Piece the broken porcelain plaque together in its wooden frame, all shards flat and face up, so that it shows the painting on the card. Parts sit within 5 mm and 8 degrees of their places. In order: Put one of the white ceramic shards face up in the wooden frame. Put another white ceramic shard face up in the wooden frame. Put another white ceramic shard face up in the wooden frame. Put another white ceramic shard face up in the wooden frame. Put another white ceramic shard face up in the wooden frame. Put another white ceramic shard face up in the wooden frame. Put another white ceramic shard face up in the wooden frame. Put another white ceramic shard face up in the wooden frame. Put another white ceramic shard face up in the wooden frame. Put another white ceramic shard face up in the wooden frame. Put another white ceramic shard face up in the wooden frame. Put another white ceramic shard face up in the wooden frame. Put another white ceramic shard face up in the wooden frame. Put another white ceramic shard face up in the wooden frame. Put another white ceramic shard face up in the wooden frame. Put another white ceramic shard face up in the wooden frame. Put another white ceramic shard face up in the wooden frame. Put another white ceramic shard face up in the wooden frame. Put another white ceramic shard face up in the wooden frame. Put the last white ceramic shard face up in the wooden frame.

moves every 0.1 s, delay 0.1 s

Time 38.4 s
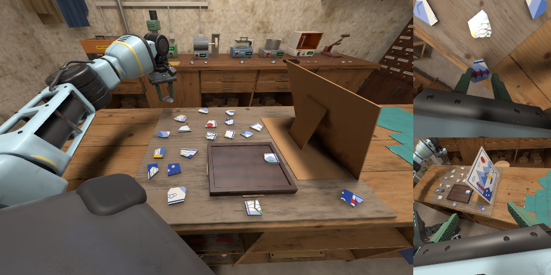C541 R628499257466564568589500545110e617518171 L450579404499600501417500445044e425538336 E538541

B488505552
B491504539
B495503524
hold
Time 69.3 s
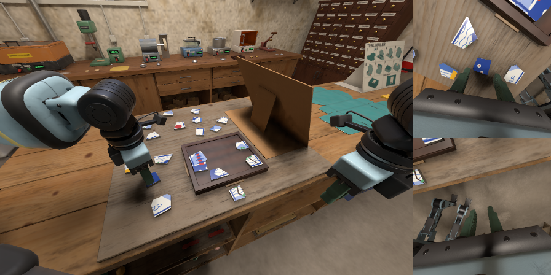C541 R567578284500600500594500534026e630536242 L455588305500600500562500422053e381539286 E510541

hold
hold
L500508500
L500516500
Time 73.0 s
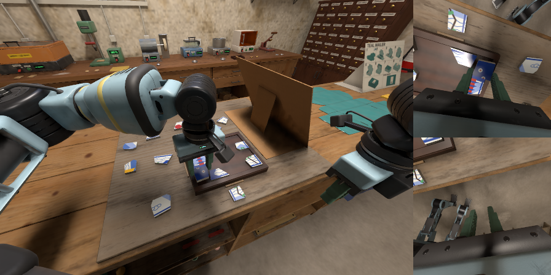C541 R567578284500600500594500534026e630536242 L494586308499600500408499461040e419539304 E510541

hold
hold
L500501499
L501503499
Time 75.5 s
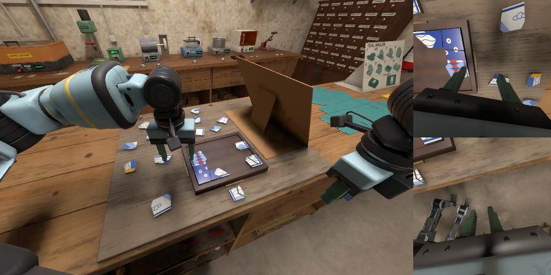C541 R567578284500600500594500534026e630536241 L475585319500600500400500498069e403541300 E510541

L462503519500517501500
L471509515500513501500
L482510509500509501500
L493505504
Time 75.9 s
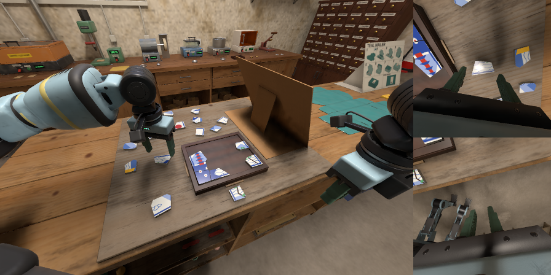C541 R567578284500600500594500534026e630536241 L460588326500600500403500522069e391544294 E510541

L499501501500501500500
hold
L500500500
L500505500
L500513499
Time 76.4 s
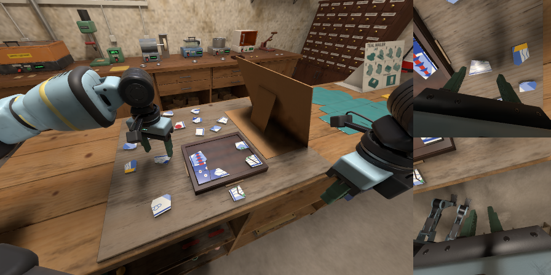C541 R567578284500600500594500534026e630536241 L459588326500600500403500523069e391544294 E510541

L501517499
L501516500
L500512500
hold
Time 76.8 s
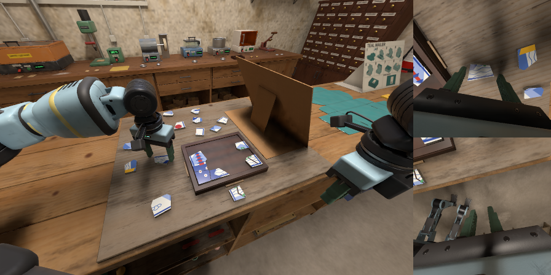C541 R567578284500600500594500534026e630536241 L459595326500600500403500523069e391547294 E510541

hold
hold
L500500500500500500460
L500500500500500500460
L500500500500500500460
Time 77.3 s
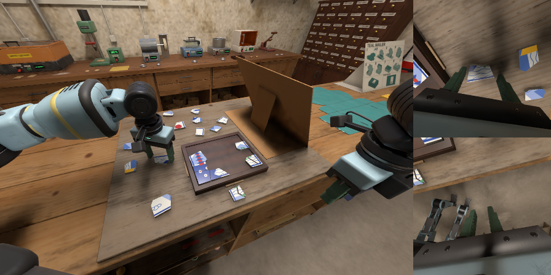C541 R567578284500600500594500534026e630536241 L459596326500600500403500523063e391548294 E510541

L500500500500500500490
L500500500500500500490
L500500500500500500490
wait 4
L500488500e500491500
L501477500501498500500
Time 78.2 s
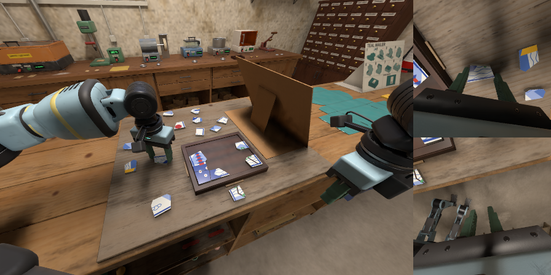C541 R567578284500600500594500534026e630536241 L459595326500600500403500523056e391547294 E510541

L507475499501491500500
L514480498501481500500
L521488497500470500500
L528496495500461499500e522494511
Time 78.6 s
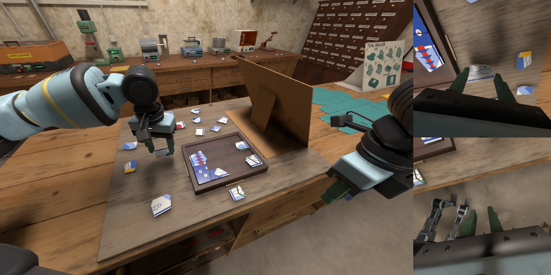C541 R567578284500600500594500534026e630536241 L465585325500600501400500496056e395542296 E510541

L531500494500457499500e524493511
L531500494501456499500
L530500494500456499500
L530500494500456499500
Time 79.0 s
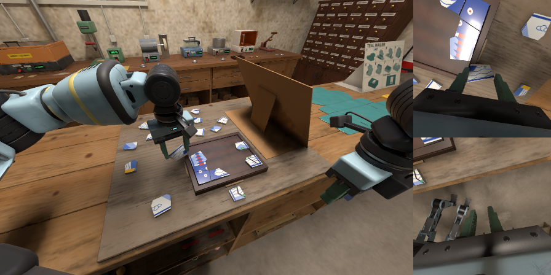C541 R567579284500600500594500534026e630536242 L476586323499600501418500443056e403540300 E510541

L531500495500456499500e526495508
L531500495500456499500e527494507
L531499494500456499500e527496506
L531500494501455499500e528495505
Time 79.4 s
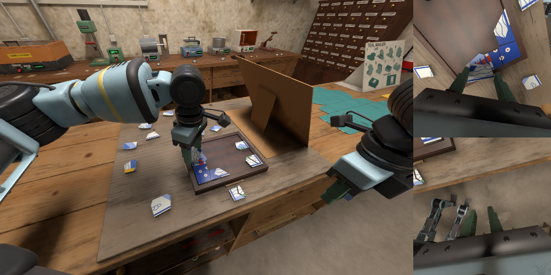C541 R567578284500600500594500534026e630536242 L490585321499600500469500405056e415539304 E510541

L530501494501455499500e528495504
L531500494500456499500e528496503
L531500494500456499500e529496502
L530500495501456499500e528497501
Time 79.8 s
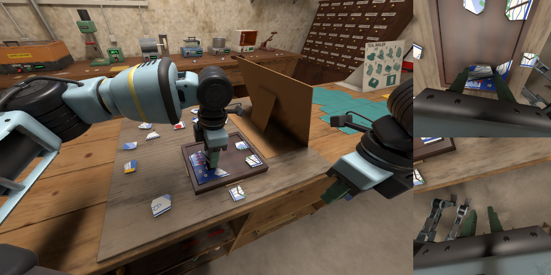C541 R567578284500600500594500534026e630536241 L503585318499600499534500406056e427537305 E510541

L530500495501456499500e529497500
L531500494500456499500e529497499
Re500500500 L531500494500456499500e529495497
L529500495501457499500e526494496
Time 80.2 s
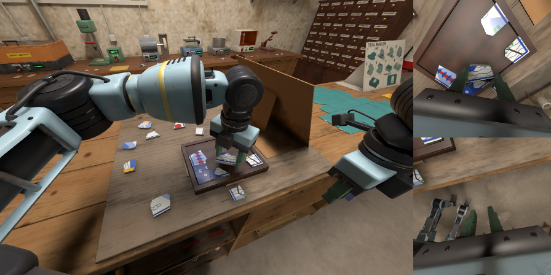C541 R567577284500600500594500534026e630536241 L518585315499600499589500454056e443534305 E510541

L524501496501465499500
L517506497501475499500
L509503499501487499500
hold
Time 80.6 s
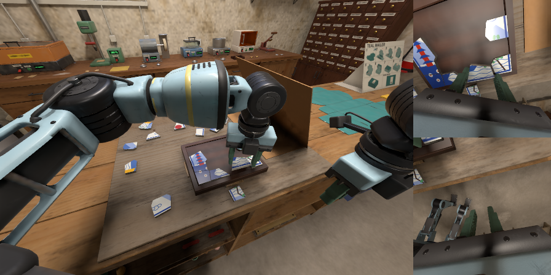C541 R567579284500600500594500534026e630537242 L526587315500600500600500491056e450535304 E510541

L500499500500499500500
hold
hold
L500502499
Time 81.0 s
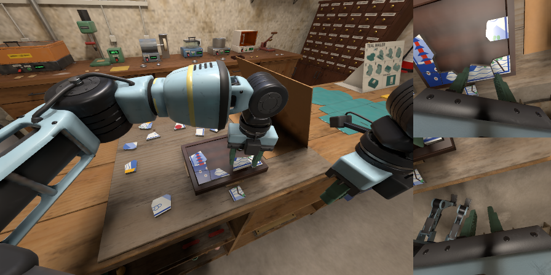C541 R567579284500600500594500534026e630537242 L526587315500600500600500492056e450535304 E510541

L500504499
L500506499
L500507500
L500506500
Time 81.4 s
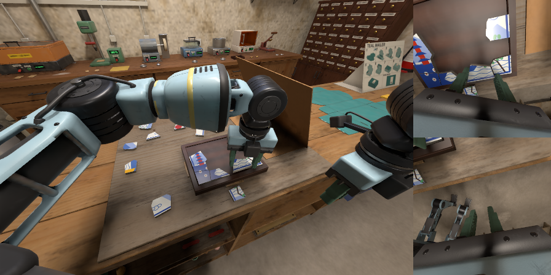C541 R567579284500600500594500534026e630537242 L526589314500600500600500492056e450536304 E510541

hold
L501500500
L502500500
hold
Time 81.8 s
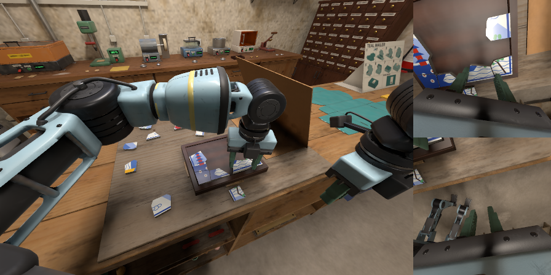C541 R567579284500600500594500534026e630537242 L526590314500600500600500492056e450536304 E510541

hold
hold
L500500500500500500510
L500500500500500500506
hold
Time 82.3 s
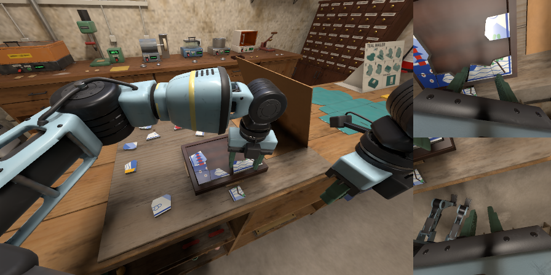C541 R567579284500600500594500534026e630537242 L526590314500600500600500492064e451536304 E510541

hold
L500497500
L500491500501500500500
L498488495501497500485
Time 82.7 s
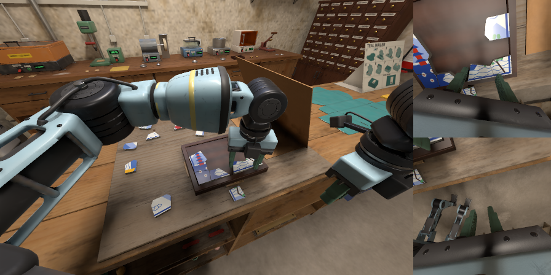C541 R567579284500600500594500534026e630537242 L526589314500600500600500492062e451536304 E510541

L495490486500491500500
L491494475500483499500
Re500501500 L488497464499475499500e486491501
L487502462499474499500e489491500
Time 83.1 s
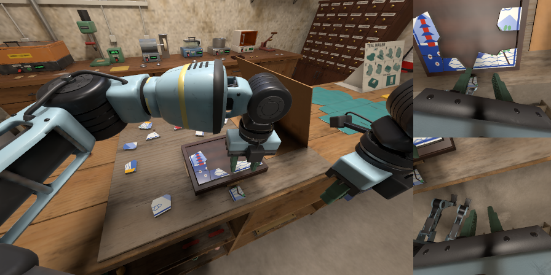C541 R567579284500600500594500534026e630537242 L524585307500600501599499510047e448534304 E510541

L489509469499479500500
L493510480499487500500
L498505492499494500500
hold
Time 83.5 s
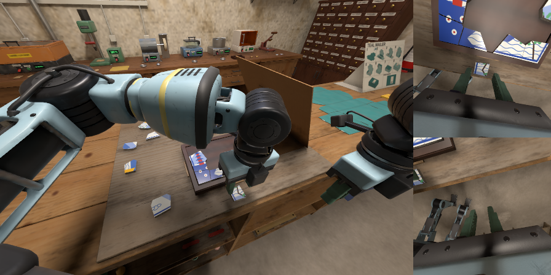C541 R567578284500600500594500534026e630537242 L520588295500600500593500536047e444532304 E510541

hold
hold
L500509500
L499518500
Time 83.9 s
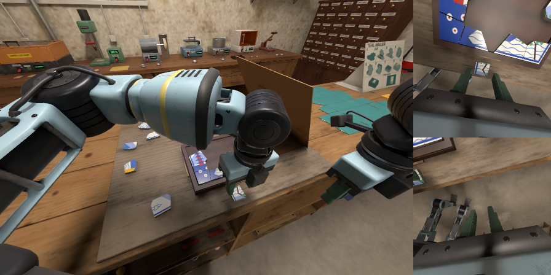C541 R567578284500600500594500534026e630537242 L520589295500600500593500537047e444533304 E510541

L499519500
L500514501
L500508500
hold
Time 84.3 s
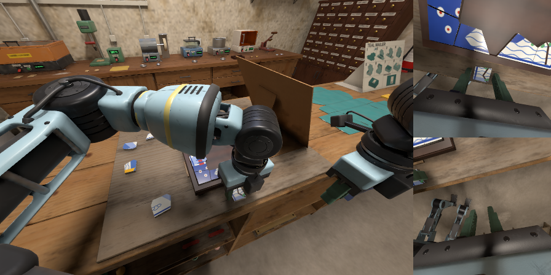C541 R567578284500600500594500534026e630537242 L520595295500600500593500537047e444536305 E510541

L500500500
L500500500500500500460
L500500500500500500460
L500500500500500500461
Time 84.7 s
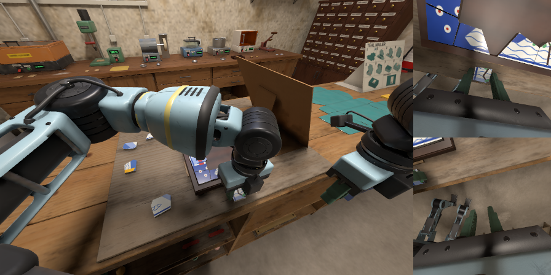C541 R567578284500600500594500534026e630537242 L520596295500600500593500536035e444536305 E510541

hold
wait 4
L500489500501500500500
L500479501
L500477500501500500500
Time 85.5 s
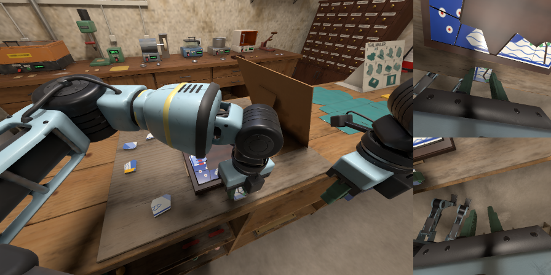C541 R567578284500600500594500534026e630537242 L520591295500600501593500536034e444534305 E510541

L500481501500501501500
L501488503500509501500
L503494507500518500500e500495499
L504498511500529500500e502501500
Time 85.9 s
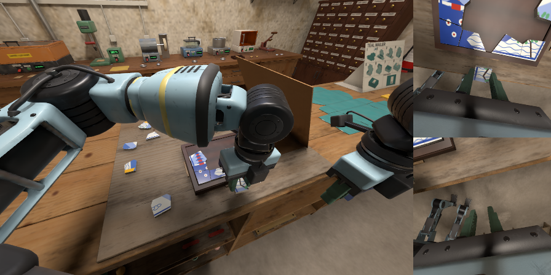C541 R567578284500600500594500534026e630537242 L520586296500600501597500524034e444531304 E510541

L506499514500538501500e503506501
L507500515500542501500e505508501
L507500516500542501500e505505500
L506501516500542501500e505506500
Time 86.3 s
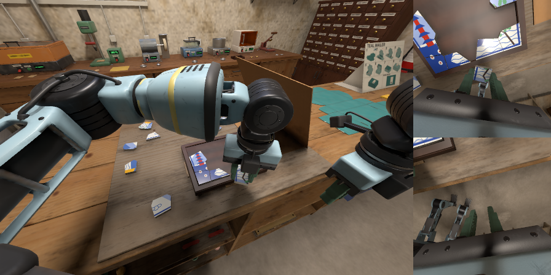C541 R567578284500600500594500534026e630537242 L523586303500600500594500466034e447534304 E510541

L506499516500542500500e506505500
L506500516500542500500e505506500
L506501515500543501500e506503499
L506500515500543501500
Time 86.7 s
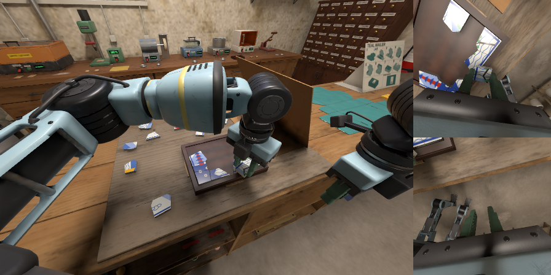C541 R567578284500600500594500534026e630537242 L525586309501600500562500422034e448536304 E510541

L506499516500542501500
L506501516500542501500
L507500516500543501500
L506500516500543501500
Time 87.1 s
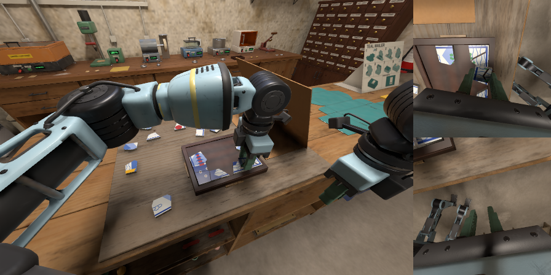C541 R567579285500600500594500534026e630537242 L528587317500600499496499400034e453539304 E510541

L506500515500542500500
L506500515500542500500
L506500516501542501500e510498497
L507500516501543501500e511497496
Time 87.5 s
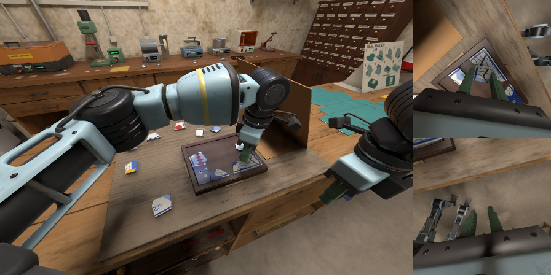C541 R567579285500600500594500534026e630537242 L530587323500600499444499417034e456540303 E510541

L506500516500541501500e511501496
L505501512500534500500e511501498
Re500500500 L503505509500524500500
L502502505501513500500
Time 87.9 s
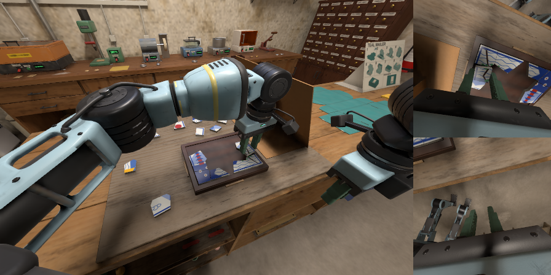C541 R567578284500600500594500534026e630536241 L532586328500600500409500458034e461538301 E510541

hold
L500501500500501500500
hold
hold
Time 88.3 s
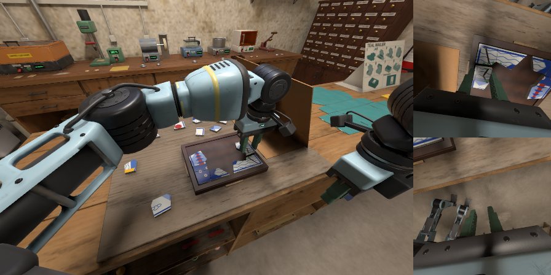C541 R567578284500600500594500534026e630536242 L533587329500600500406500465034e462539301 E510541

L500502499
L501504499500499500500
L501507500
L500509500
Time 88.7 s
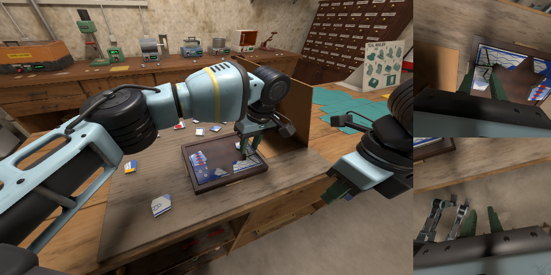C541 R567578284500600500594500534026e630536242 L533588329500600500406500465034e462539301 E510541

L500507500
L501504500
hold
hold
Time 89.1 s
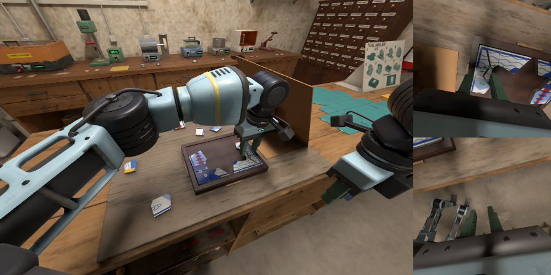C541 R567578284500600500594500534026e630536242 L533591329500600500407500464034e462541301 E510541

hold
L500500500500500500510
L500500500500500500506
hold
hold
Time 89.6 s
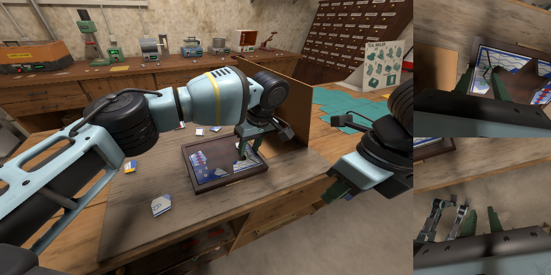C541 R567578284500600500594500534026e630536242 L533591329500600500407500464040e462541301 E510541

L500496500
L500488500501500500500
L494485503501500501528
L483488507500501501500
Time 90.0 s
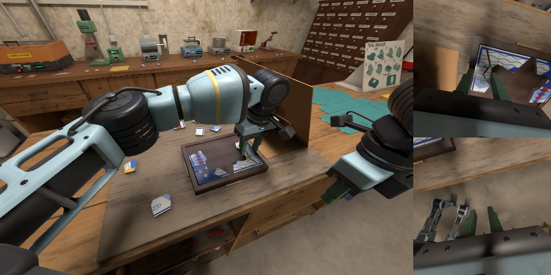C541 R567578284500600500594500534026e630536241 L533588329500600501407500464040e462540301 E510541

L469493513500502500500
L456497519500503500500
L448500522500503500500e453500509
L446501522499503500500e455500507
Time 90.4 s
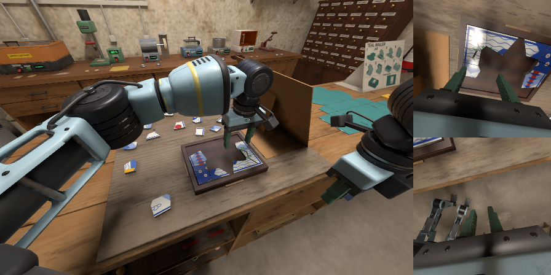C541 R567578284500600500594500534026e630536241 L518585335499600501405500467068e446539305 E510541

L447500522499503500500e455501503
L447500522499504500500e459501501
L446499523500504500500
L446500523500503501500
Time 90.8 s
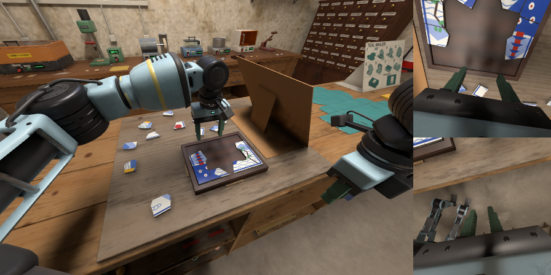C541 R567578284500600500594500534026e630536241 L498585344500600501404500472068e432539306 E510541

L447501522499503501500
L447500522499503500500
L446500523500503500500e472499495
L446500523500503501500e475499494
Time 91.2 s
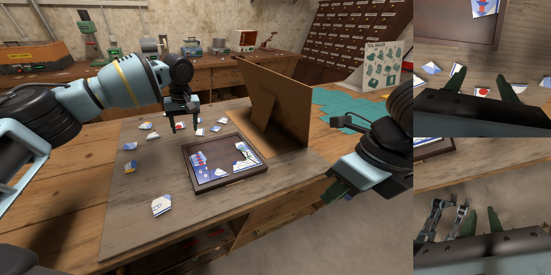C541 R567579284500600500594500534026e630537242 L475585353500600500403500477068e417541304 E510541

L447500522500503501500e480499495
L447500522500503500500e481498494
L447499523500503500500
L446501522499503501500
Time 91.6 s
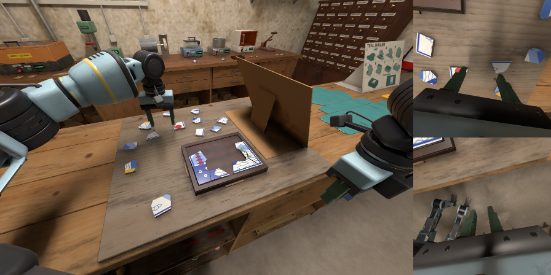C541 R567579285500600500594500534026e630537242 L452585363500600500402500481068e407540302 E510541

L453502520500503500500
L463509515500502500500
L477510509
L491506504500501501500
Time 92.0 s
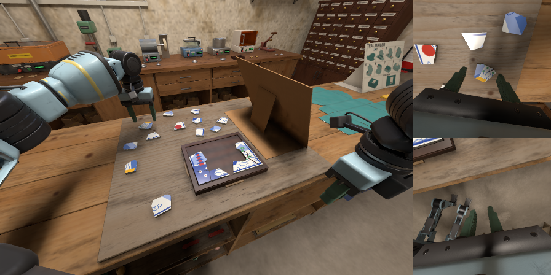C541 R567579284500600500594500534026e630537242 L432587371501600500401500485068e404541301 E510541

hold
hold
hold
L500508500
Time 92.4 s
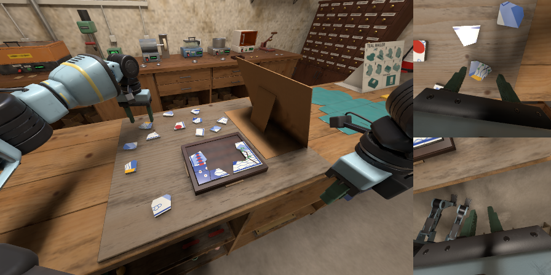C541 R567579284500600500594500534026e630537242 L429589372500600500401500486068e405542301 E510541

L501517500
L501519499
L500515500
L500507500
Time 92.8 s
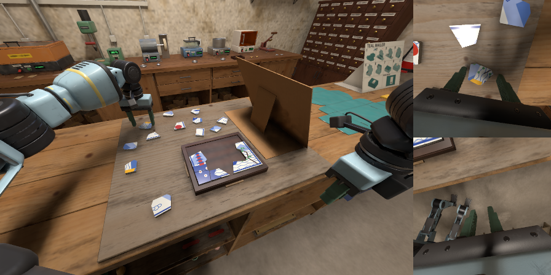C541 R567579284500600500594500534026e630537242 L430595372500600500401499486068e404546301 E510541

hold
hold
L500500500501500500460
L500501500500500500460
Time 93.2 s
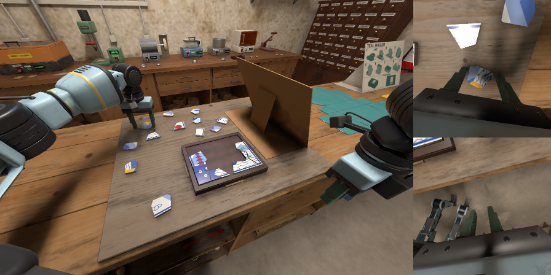C541 R567579284500600500594500534026e630537242 L430596372500600500401499486068e404546301 E510541

L500501500500500500460
L500501500500500500490
L500501500500500500490
L500501500500500500490
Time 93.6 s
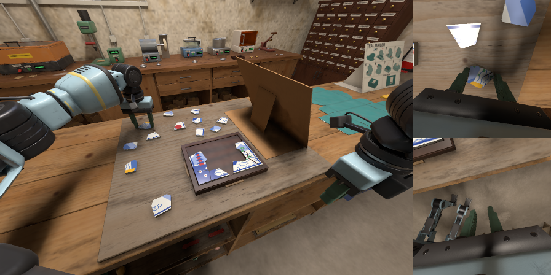C541 R567579284500600500594500534026e630537242 L430596372500600500401500486056e403546301 E510541

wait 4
L500489500
L501477500501499500500
L510473496501494500500e500485499
L521478490501487500500e500486499
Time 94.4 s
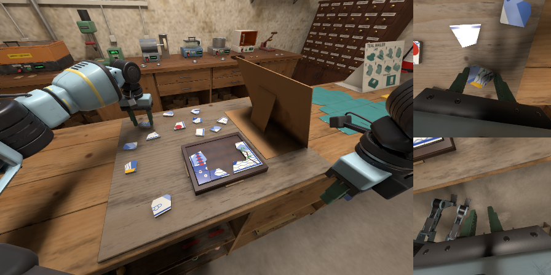C541 R567579284500600500594500534026e630537241 L430592372500600501401500485056e403544300 E510541

L535488483500479500500
L544496479500473499500
L549501476500471499500
L550500476500470499500
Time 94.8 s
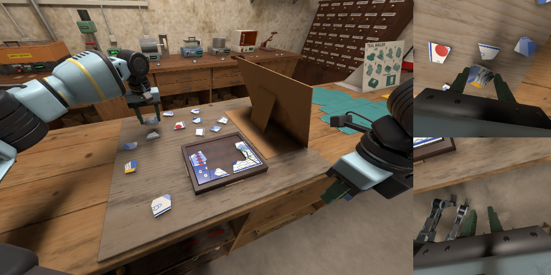C541 R567578284500600500594500534026e630537242 L446586364499600501412500453056e405541301 E510541

L549500476500470499500e516497506
L549500476500470499500e517497505
L549499476500470499500e521497506
L549499476500470499500e524497506
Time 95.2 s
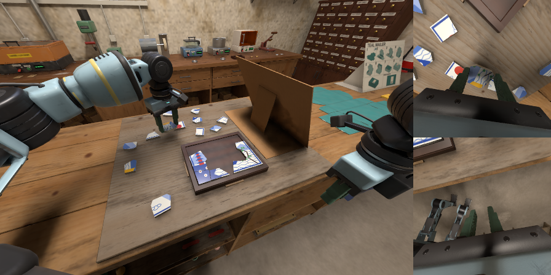C541 R567578284500600500594500534026e630536242 L464585355499600501436500423056e410540302 E510541

L549500476500470499500
L549501476500470499500
L549501476500470499500
L549500476501470500500e534495503
